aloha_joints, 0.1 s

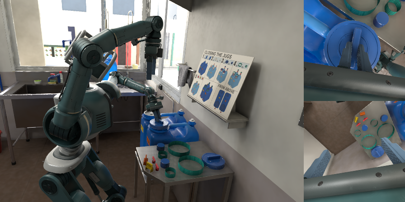R joints 162 2 -127 61 -16 108 -134, 351 -24 1316, 0 0 -100, 0 100 0, 110. L joints 58 105 -67 124 -70 47 -32, 369 365 930, 41 -40 -82, -69 -72 0, 13. Torso joints 344. Base. Camera 467 -880 1482, -12 94 -32, 99 14 6
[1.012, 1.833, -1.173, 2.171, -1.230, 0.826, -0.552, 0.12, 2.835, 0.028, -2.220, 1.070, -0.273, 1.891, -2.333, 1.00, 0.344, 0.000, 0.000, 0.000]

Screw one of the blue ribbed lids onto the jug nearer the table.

[1.032, 1.711, -1.151, 2.012, -1.069, 1.058, -0.982, 0.00, 2.834, 0.029, -2.220, 1.069, -0.273, 1.891, -2.335, 1.00, 0.344, 0.000, 0.000, 0.000]
